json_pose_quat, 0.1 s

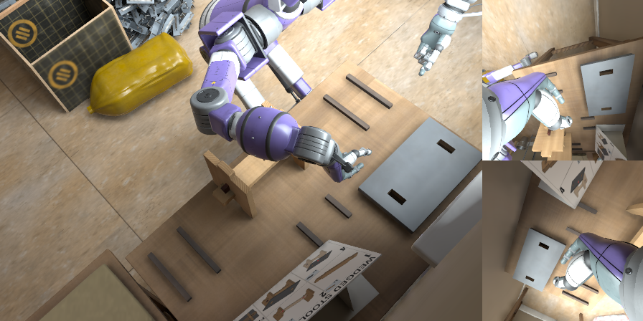R 609 -229 250, 21 89 -41, 0 -42 -91, 19, tips 15 23 124, 15 71 125, 7 43 74, -10 40 66. L 546 100 235, 26 -91 -31, 31 -23 92, 20, tips 15 -23 124, 15 -71 125, 6 -44 74, -10 -40 66. Base. Camera 881 -723 1332, -40 23 -89, 68 72 -12
{"right": {"position": [0.609, -0.229, 0.250], "rotation": [0.535, -0.839, 0.054, -0.088], "gripper": 0.019, "thumb": [0.015, 0.023, 0.124], "index": [0.015, 0.071, 0.125], "middle": [0.007, 0.043, 0.074], "ring": [-0.010, 0.040, 0.066]}, "left": {"position": [0.546, 0.100, 0.235], "rotation": [0.587, 0.783, 0.205, 0.013], "gripper": 0.020, "thumb": [0.015, -0.023, 0.124], "index": [0.015, -0.071, 0.125], "middle": [0.006, -0.044, 0.074], "ring": [-0.010, -0.040, 0.066]}, "base": [0.000, 0.000, 0.000]}

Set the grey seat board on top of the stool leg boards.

{"right": {"position": [0.611, -0.228, 0.246], "rotation": [0.535, -0.839, 0.054, -0.089]}, "left": {"position": [0.550, 0.103, 0.232], "rotation": [0.586, 0.784, 0.203, 0.017], "thumb": [0.015, -0.022, 0.124], "index": [0.015, -0.070, 0.125], "middle": [0.006, -0.044, 0.075]}}
